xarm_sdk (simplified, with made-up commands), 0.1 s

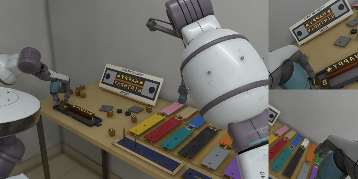R 651 -320 287, 0 0 -100, 100 0 0, 119, tips 21 -14 152, 30 130 154, 6 130 155. L 649 346 54, 4 0 -100, -99 -11 -4, 8, tips 21 -38 152, 24 -77 154, 9 -55 79. Base. Camera 25 -616 562, 71 59 -38, 64 -77 1
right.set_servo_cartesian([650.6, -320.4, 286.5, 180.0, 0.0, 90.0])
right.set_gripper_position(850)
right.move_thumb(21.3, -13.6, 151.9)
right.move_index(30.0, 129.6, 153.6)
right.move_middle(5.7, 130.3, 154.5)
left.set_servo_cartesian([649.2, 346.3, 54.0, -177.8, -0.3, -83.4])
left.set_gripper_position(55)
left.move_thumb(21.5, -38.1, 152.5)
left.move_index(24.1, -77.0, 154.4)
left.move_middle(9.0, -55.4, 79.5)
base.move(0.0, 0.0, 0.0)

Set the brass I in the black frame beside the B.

right.set_servo_cartesian([650.6, -320.3, 286.5, 180.0, 0.0, 90.0])
left.set_servo_cartesian([649.2, 346.3, 42.0, -177.8, -0.2, -83.5])
left.set_gripper_position(0)
left.move_thumb(22.3, -47.5, 150.0)
left.move_index(25.5, -67.2, 151.5)
left.move_middle(9.0, -55.4, 79.4)
base.move(-0.1, 0.0, 0.0)
